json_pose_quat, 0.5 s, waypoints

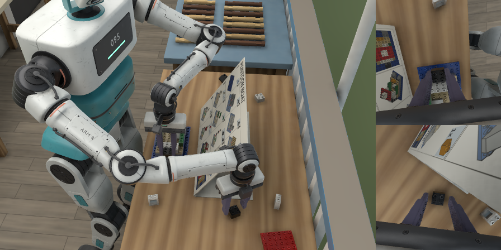R 567 -120 36, -5 5 -100, 72 70 0, 51. L 292 -8 62, 0 0 -100, -96 -29 0, 30. Base. Camera 692 -783 1067, -27 65 -71, 93 37 -1
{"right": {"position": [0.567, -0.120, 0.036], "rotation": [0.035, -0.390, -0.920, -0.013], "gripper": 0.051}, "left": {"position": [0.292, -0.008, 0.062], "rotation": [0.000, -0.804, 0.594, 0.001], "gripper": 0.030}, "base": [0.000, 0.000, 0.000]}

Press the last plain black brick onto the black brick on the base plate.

{"right": {"position": [0.566, -0.120, 0.019], "rotation": [0.032, -0.390, -0.920, -0.016], "gripper": 0.011}, "left": {"position": [0.290, -0.005, 0.030], "rotation": [0.000, -0.804, 0.594, -0.001], "gripper": 0.021}}
